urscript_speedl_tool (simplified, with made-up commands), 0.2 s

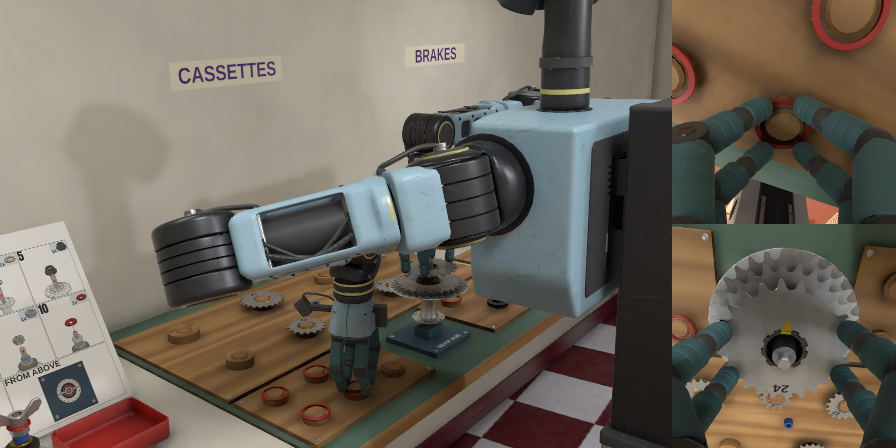R 147 385 1145, -1 100 0, -60 0 -80, 70, tips 19 -43 131, 19 44 131, -19 43 132, -19 -43 131. L 12 504 943, 0 100 0, 28 0 96, 13, tips 19 14 131, 19 -16 131, -19 -16 131, -19 14 131. Base. Camera 530, -1 27 96, 100 4 0

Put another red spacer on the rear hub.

right: speedl(in_tool([0.001, -0.002, 0.004, 0.00, 0.00, 0.00]), a=5)
right: rq_move(129)
right: set_thumb([0.000, 0.000, 0.000])
right: set_index([0.000, 0.000, 0.000])
right: set_middle([0.000, 0.000, 0.000])
right: set_ring([0.000, 0.000, 0.000])
left: speedl(in_tool([0.000, 0.000, 0.000, 0.00, 0.00, 0.00]), a=5)
left: rq_move(255)
left: set_thumb([0.000, 0.005, 0.002])
left: set_index([0.000, -0.005, -0.001])
left: set_middle([0.000, -0.004, -0.002])
left: set_ring([0.000, 0.005, 0.002])
set_base([0.000, 0.000, 0.00])
